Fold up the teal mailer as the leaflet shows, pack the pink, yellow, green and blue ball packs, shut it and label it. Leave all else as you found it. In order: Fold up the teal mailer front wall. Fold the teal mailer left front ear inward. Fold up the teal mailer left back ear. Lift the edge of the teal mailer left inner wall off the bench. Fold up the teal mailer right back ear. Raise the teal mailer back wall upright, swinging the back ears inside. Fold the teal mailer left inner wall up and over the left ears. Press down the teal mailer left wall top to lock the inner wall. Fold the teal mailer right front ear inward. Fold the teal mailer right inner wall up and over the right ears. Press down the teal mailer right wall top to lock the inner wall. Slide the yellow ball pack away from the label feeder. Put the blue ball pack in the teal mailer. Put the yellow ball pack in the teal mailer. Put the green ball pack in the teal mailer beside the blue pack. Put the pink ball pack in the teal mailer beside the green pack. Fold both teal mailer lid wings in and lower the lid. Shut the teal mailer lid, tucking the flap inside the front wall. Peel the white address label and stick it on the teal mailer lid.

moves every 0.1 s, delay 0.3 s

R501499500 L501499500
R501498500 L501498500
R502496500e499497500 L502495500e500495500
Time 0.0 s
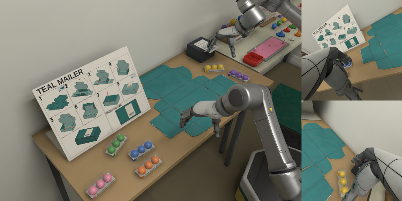C543 R587697546500600500414500551104t509490633i525612635m507613635r489613631e658655605 L545689417500600500586500449104t509510633i525388635m507387635r489387631e607692347

R502492501e499493500 L502491500e500491500
R501487501e499489500 L502487501e500488500
R501484500e499486499 L502484501e499485500
R501481500e499483499 L501480500e499481500
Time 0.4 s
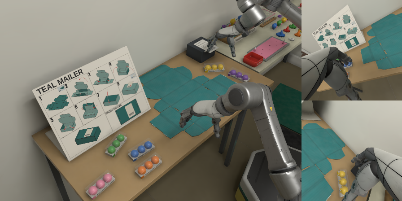C543 R587696546500600500414500551104t509490633i525612635m507613635r489613631e658655605 L545687417500600500586500449104t509510633i525388635m507387635r489387631e607691347

R502478500e500481500 L501477500e499478500
R502474500e500479499 L501474500e499475501
R502479501e499482499 L502478500e499480500
R501480501e499482500 L502480501e500481500
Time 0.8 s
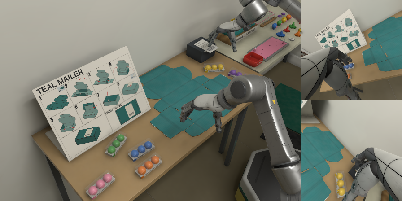C543 R587688546500600500414500551104t509490633i525612635m507613635r489613631e658648605 L545680417500600500586500449104t509510633i525388635m507387635r489387631e607685347

R501480500e499481500 L501480501e500480500
R501480500e499481500 L501480500e500479500
R501480500e499481500 L502479500e500480500
R501479500e499481500 L502478500e500479500
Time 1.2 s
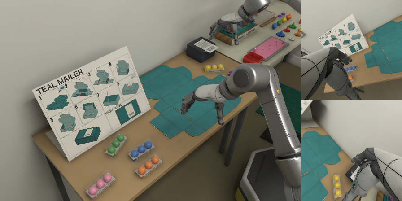C543 R587679547500600500414500551104t509490633i525612635m507613635r489613631e659639605 L545670417500600500586500449104t509510633i525388635m507387635r489387631e607675347

R502478500e499480500 L502478501e500478500
R502478500e499480500 L502477501e500478500
R502477501e499479500 L502477500e499477500
R501477501e499479500 L501477500e500477500
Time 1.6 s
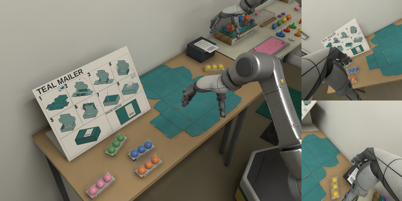C543 R587670546500600500414500551104t509490633i525612635m507613635r489613631e659630605 L545661417500600500586500449104t509510633i525388635m507387635r489387631e607666347

R501477500e499479499 L501477500e500477500
R502480500e499481499 L502480500e500480500
R502481500e499483500 L502481500e500481500
R501481500e499482500 L502480501e499480500
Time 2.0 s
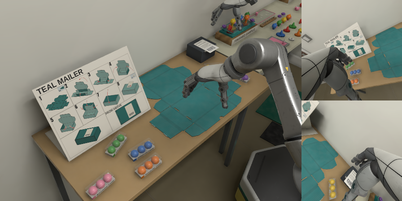C543 R587660546500600500414500551104t509490633i525612635m507613635r489613631e659620605 L545652417500600500586500449104t509510633i525388635m507387635r489387631e607656347

R501481501e499482500 L502480501e499480500
R502479501e499481500 L502478500e499479500
R502477500e499479500 L501477500e499477500
R502477500e499479499 L501477501e500477500
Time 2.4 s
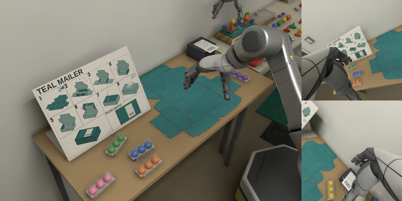C543 R587650546500600500414500550104t509490633i525612635m507613635r489613631e659610605 L545642417500600500586500449104t509510633i525388635m507387635r489387631e607646347

R502479500e499481499 L502479500e500479500
R501481501e499483500 L502481500e500481500
R501481501e499482500 L502480501e499480500
R502480500e499481500 L502479501e499479500
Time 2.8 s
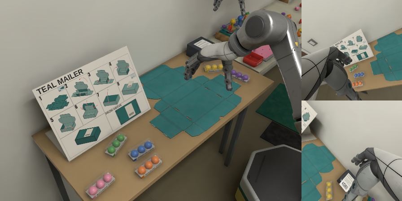C543 R587642546500600500414500551104t509490633i525612635m507613635r489613631e659602605 L545634417500600500586500449104t509510633i525388635m507387635r489387631e607638347

R502478500e499480499 L502478500e500479500
R502479500e499481499 L502479500e500480500
R502481500e499483500 L502481500e500481500
R502482501e499483500 L502481501e500481500
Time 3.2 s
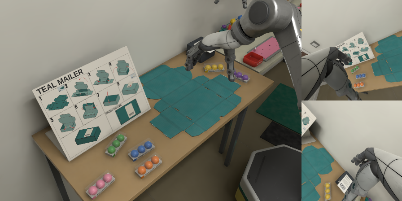C543 R587632546500600500414500551104t509490633i525612635m507613635r489613631e659592605 L545624417500600500586500449104t509510633i525388635m507387635r489387631e607628347

R501481501e499482500 L502480501e499480500
R501480501e499482500 L502479500e500479500
R502480500e498482500 L502480500e500480500
R502482500e498482500 L502482500e500481500
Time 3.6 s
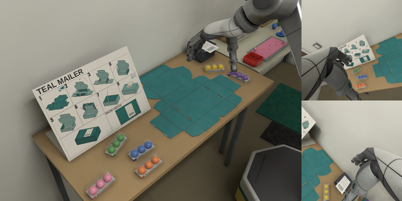C543 R587625546500600500414500551104t509490633i525612635m507613635r489613631e659585605 L545617417500600500586500449104t509510633i525388635m507387635r489387631e607622347

R502485500e498484500 L501485500e500484500
R502490500e499490500 L501489500e500488500
R502494501e499495499 L502493501
hold
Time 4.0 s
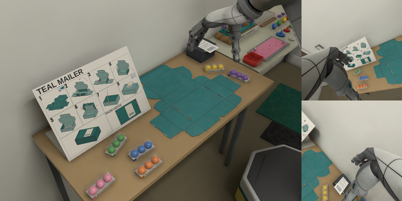C543 R587617546500600500414500551104t509490633i525612635m507613635r489613631e659577605 L545609417500600500586500449104t509510633i525388635m507387635r489387631e607613347

hold
hold
B500502499
B499508496
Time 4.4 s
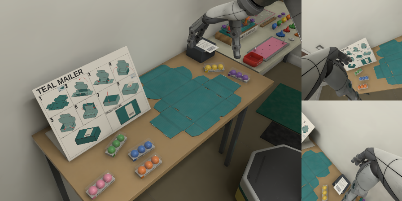C543 R587615546500600500414500551104t509490633i525612635m507613635r489613631e659574605 L545607417500600500586500449104t509510633i525388635m507387635r489387631e607610347

B498517492
B496525489
B495532486
R500498496 B495539482
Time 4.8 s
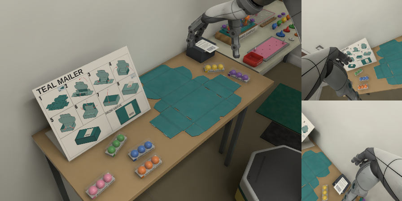C543 R587615546500600500414500551104t509490633i525612635m507613635r489613631e659574604 L544607417500600500586500449104t509510633i525388635m507387635r489387631e606610346

B495545479
B494550477
B493555475
B493558473
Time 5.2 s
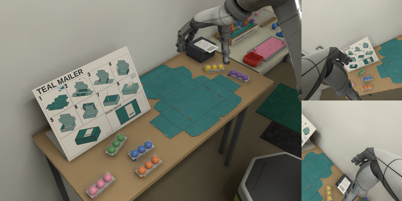C543 R584615535500600500417500556104t509490633i525612635m507613635r489613631e659574589 L534607409500600500583500444104t509510633i525388635m507387635r489387631e591610335

B493560472
B493561473
B493562472
B493560472
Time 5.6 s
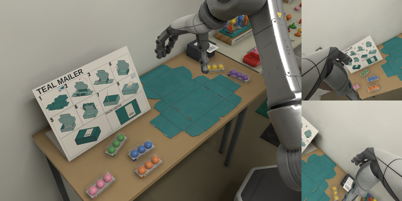C543 R580615523500600500421500562104t509490633i525612635m507613635r489613631e659574574 L520607401500600500579500438104t509510633i525388635m507387635r489387631e575610325

B493558473
B493555475
B494551477
B495545480
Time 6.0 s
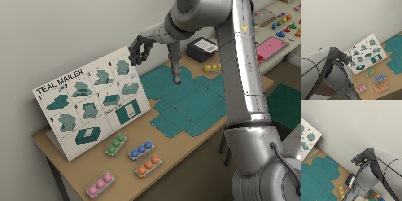C543 R573615509500600500427500568104t509490633i525612635m507613635r489613631e657574553 L504607392500600500573500432104t509510633i525388635m507387635r489387631e552610312

B495538482
B496531485
B497524489
B498517493
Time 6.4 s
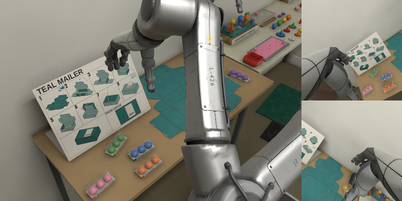C543 R566615497501600500432500574104t509490633i525612635m507613635r489613631e653574533 L488607386500600500568500426104t509510633i525388635m507387635r489387631e528610301

B498508496
hold
hold
hold
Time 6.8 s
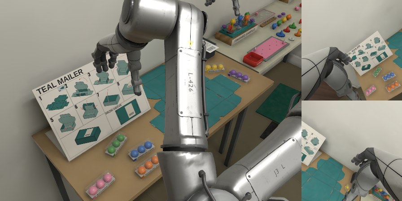C543 R564615494500600500434500575104t509490633i525612635m507613635r489613631e652574527 L484607384500600500566500425104t509510633i525388635m507387635r489387631e521610299

hold
hold
hold
hold
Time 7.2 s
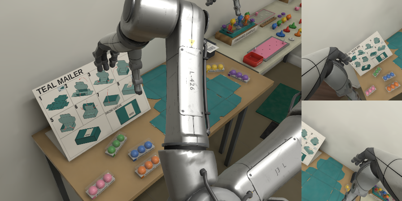C543 R565615494500600500434500575104t509490633i525612635m507613635r489613631e652574527 L484607385500600500566500425104t509510633i525388635m507387635r489387631e521610298

hold
hold
L502499500t500502500i500498499m500499500
Lt499509497i500488495m500493497r500497499
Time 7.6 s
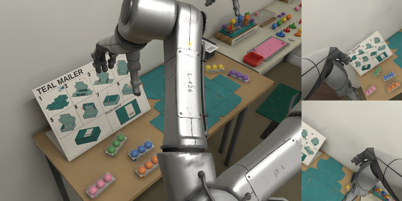C543 R565615494500600500434500575104t509490633i525612635m507613635r489613631e651574527 L484607384500600500566500425104t509510633i525388635m507387635r489387631e521610298

Lt498519490i500479487m500484490r500492495
Lt498524486i500476481m500477484r500482488
Lt498519487i500482483m500479483r500475482
Lt499511491i500490489m500489489r500483486
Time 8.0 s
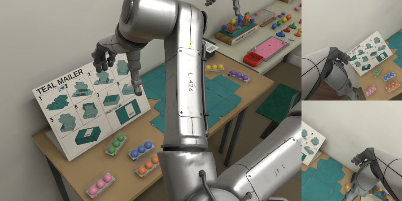C543 R565615494500600500434500575104t509490633i525612635m507613635r489613631e651574527 L484607385500600500566500425104t508516631i525380632m507383633r489385631e521610298

Lm500494493
Lr500495494
Lr500496496
Rt500498500i500503499m500501500 Lm500499499
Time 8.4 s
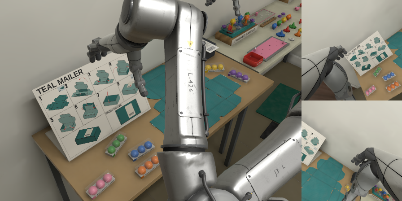C543 R565615494500600500434500575104t509490633i525612635m507613635r489613631e651574527 L484607385500600500566500425104t506538616i525358612m507360614r489361612e521610298

Rt499491496i500512494m500507496r500503499
Rt498481490i500520488m500515490r500512493
Rt498477486i500523483m500522484r500522485
Rt498481487i500518482m500520483r500523483
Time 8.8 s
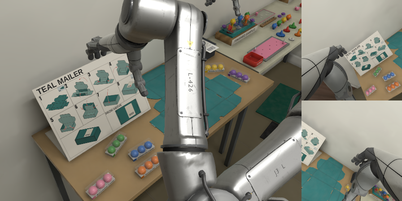C543 R565615494500600500434500575104t509488632i525614634m507613635r489613631e651574527 L484607385500600500566500425104t506538616i525358612m507358612r488357608e521610298

Rt499489491i500511488m500512490r500518484
Ri500505494m500508493r500509491
hold
hold
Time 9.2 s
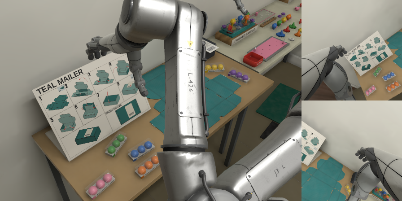C543 R565615494500600500434500575104t506463617i525639615m507637617r489637615e651574527 L484607385500600500566500425104t506538616i525358612m507357612r488357608e521610298

L501500500
L499504500500498500500
L495512501500496499500e498509503
L490521503500494498500e497516505
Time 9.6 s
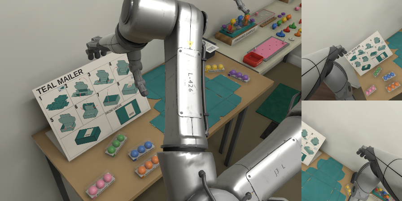C543 R565615494500600500434500575104t506461615i525642612m507643612r488643609e651574527 L484607385500600500566500425104t506538616i525358612m507357612r488357608e521610298

L486529505500492497500e496521508
L484538508500490497500e496526510
L485547512500489497500e496532513
L487554517499489497500e496537517
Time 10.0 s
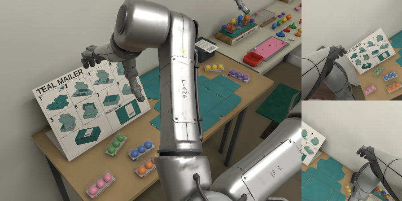C543 R565615494500600500434500575104t506461615i525642612m507643612r488643609e651574527 L480614386503600500571498430104t506538616i525358612m507357612r488357608e520614299

L491559524499490497500e496540523
L496564531498490499500e497543527
L502569536497490501500e499546531
L508575536497491503500e506551531
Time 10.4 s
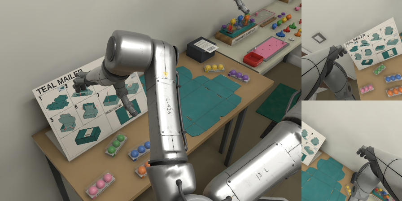C543 R565615494500600500434500575104t506461615i525642612m507643612r488643609e651574527 L473636392509600500581493442104t506538616i525358612m507357612r488357608e519628305

L513577533496493506500e513551528
L521576531495496509500e518549527
L531569533496499511500e521547526
L540560535497501511500e523544526
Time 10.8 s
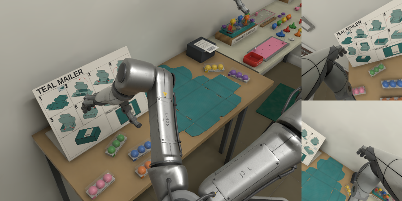C543 R565615494500600500434500575104t506461615i525642612m507643612r488643609e651574527 L474668407508600497589491455104t506538616i525358612m507357612r488357608e519647317

L547551538499503511500
L551540539501505511500
L554530538503506511500
L554521535504507510500e523525521
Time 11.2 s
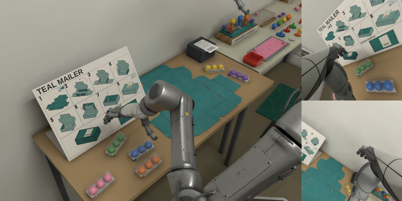C543 R565615494500600500434500575104t506461615i525642612m507643612r488643609e651574527 L487697421493599491590503457104t506538616i525358612m507357612r488357608e528668329

L551514531504507508500e520519518
L545507526505507507500e517516516
L538503520505506506500e514512512
L529501514504504504500
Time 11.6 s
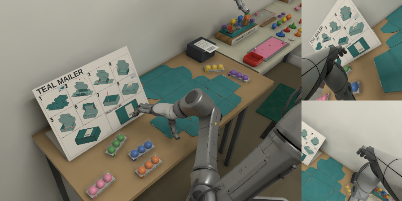C543 R565615494500600500434500575104t506461615i525642612m507643612r488643609e651573527 L512710439475597497583520448104t506538616i525358612m507357612r488357608e542684341

L518500509502503501500
hold
L502499500
hold
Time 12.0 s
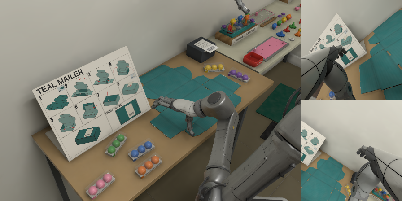C543 R565615494500600500434500575104t506461615i525642612m507643612r488643609e651573527 L524711447468595504578529444104t506538616i525358612m507357612r488357608e546688344

hold
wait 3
L501499499
hold
hold
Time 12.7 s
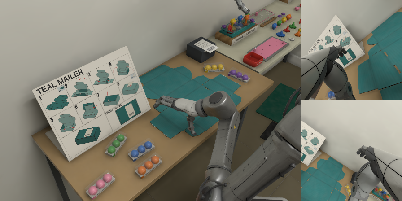C543 R565615494500600500434500575104t506461615i525642612m507643612r488643609e651574527 L525711447469595505578528444104t506538616i525358612m507357612r488357608e547688345

hold
R501501498499500500500
R501506493495499500500
R502513485489498500500e502511504
R504520475482498500500e504517506
R505523465475498500500e504524507
R507524456468499500500e507531509
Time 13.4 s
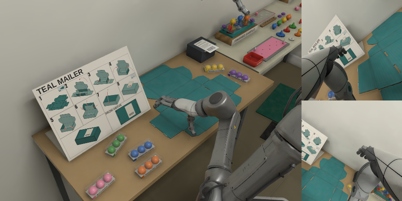C543 R565617492501600494433505574104t506461615i525642612m507643612r488643609e651575527 L525711447469595505578528444104t506538616i525358612m507357612r488357608e547688345

R508520449460501499500e510537510
R509511445453504499500e512544509 L501499500500500501500
R507498446447509498500e514549507
R504484454442514495500e520552507
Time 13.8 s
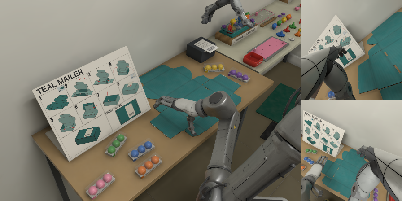C543 R567627473501589455432534565104t506461615i525642612m507643612r489643608e653584530 L525711447469595505578528444104t506538616i525358612m507357612r488357608e547689345

R497472469439519492500e522555504
R489466490436524489500e526557501 L501499499
R481468516434528485500e530558498
R474480543434532480500e533559494
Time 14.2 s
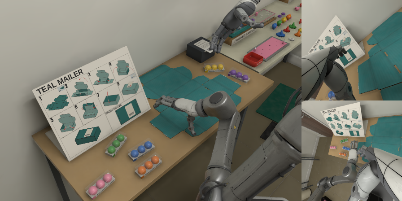C543 R568622450492529405443577529104t506461615i525642612m507643612r489643608e659603533 L525711447468595505577529444104t506538616i525358612m507357612r488357608e547689345

R472500564436534476500e534557490
R474525579438535473500e535554486
R481552584441535470500e535550483
R493576580445534468500e535545481
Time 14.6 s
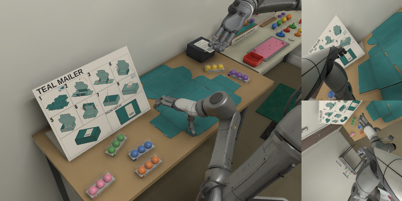C543 R556608461448450431465586464104t506461615i525642612m507643612r489643608e671626533 L525711447468595505577529444104t506538616i525358612m507357612r488357608e547689345

R506595569449531467500
R518604554454528467500
R527602537460525469500e528526481
R533595521466521471500e524522482
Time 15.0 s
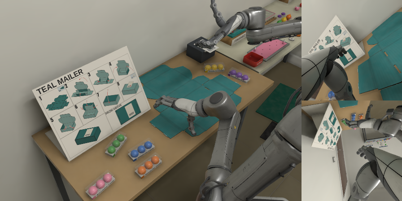C543 R549640504408467521465544417104t506461615i525642612m507643612r489643608e690650524 L525711447468595505577529444104t506538616i525358612m507357612r488357608e547689345

R535583509471517474500e521517485
R532567501477513479500e516512488
R525546497484509485500e510508492
R516528496490505490500e506504496
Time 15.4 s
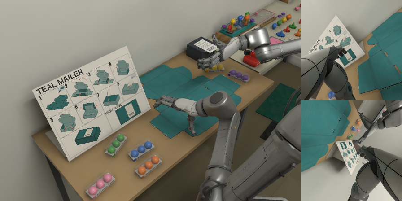C543 R560679516416520550453518414104t506461615i525642612m507643612r489643608e699658518 L525711447468595505577529444104t506538616i525358612m507357612r488357608e547688345

R508512498495503495500e501501499
R502502499499501498500e499499501
hold
hold
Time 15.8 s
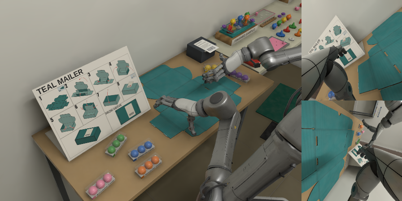C543 R570699516428546552445510417104t506461615i525642612m507643612r489643608e705663513 L525711447468595505577529444104t506538616i525358612m507357612r488357608e547688345

hold
hold
R501498499
R501498498
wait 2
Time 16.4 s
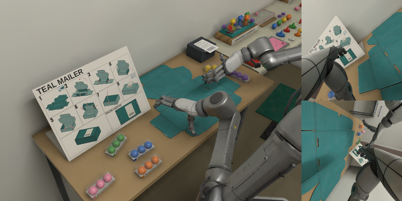C543 R570699516429547553445510417104t506461615i525642612m507643612r489643608e705663513 L525711447468595505577529444104t506538616i525358612m507357612r488357608e547688345

R498499498495503496500i500499501m500499501r500499501 L520494507504503502500t500501499i500501501m500501501r500501501
R496499496489506491500t500502501i500496504m500495504r500495505 L539489515508506504500t500499500i500504504m500504504r500504504e513508509
R495499496487506490500t501506504i500493507m500492507r500492508 L546487518509507504500t501495503i500507507m500507507r500508507e514509512
R495499496488506490500t501508508i500490509m500490509r500490509 L546487518508507504500t501492507i500510509m500510509r500510509e516510513
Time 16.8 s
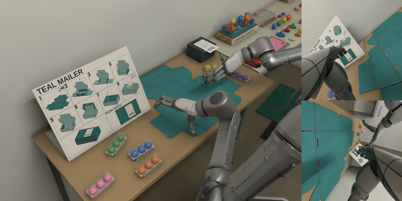C543 R570699515431550552444509418104t506461615i525642612m507643612r489643609e704662514 L529710448467594508576531443104t506539616i525358612m507357612r488357608e549689345

R495499496488507490500t501511509i500489509m500489509r500489509 L546488518508507504500t501489509i500511509m500511509r500510509e517509514
R494499496487507490500t501511507i500489509m500489509r500489508 L545488517509507504500t501489508i500511509m500511509r500510509e516508513
R494500496487506490500t501512505i500489508m500489508r500489508 L545488516509507504500t501489505i500511508m500511508r500511508e515508514
R495500496488506489500i500489507m500489507r500489507 L545489517508508504500t501492503i500511507m500511507r500511507
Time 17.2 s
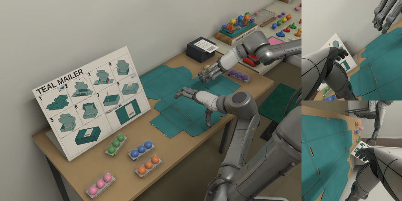C543 R568700514444567548438504422104t506468621i525633621m507633621r489634618e698660517 L546705456463590521568542440104t506532621i525367621m507366621r489366617e554693349

R495500497488506489500i500489506m500489506r500489506 L545489517508508504500t501495502i500511507m500511507r500511506
R494501497487506490500t500502500i500495503m500495503r500495503 L542489515508507503500t500497501i500505503m500504503r500505503e514505515
R494501497487507490500t500504502i500496503m500496503r500496502 L526493508505504502500t501496502i500505503m500504503r500504503
R494500497488507490500t501507505i500497502 L508498502t501494503m500503501r500503502
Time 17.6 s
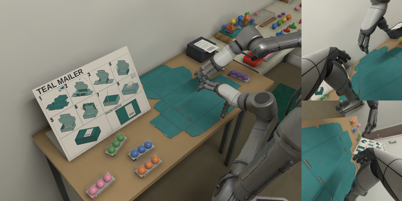C543 R567701512460583538430500428104t508482629i525619631m507619631r489619628e690656520 L566700465460584537558554439104t508519629i525381631m507381631r489380627e561696355

R494500497488506490500t501505502m500498501 Lm500503501
R494501497488506490500t500504501m500498500 Lt500496502
R494501497488506490500t500502501m500499500 Lt500493501i500505501m500503500
R495501497488506491500 Lt500500501i500500501m500501500
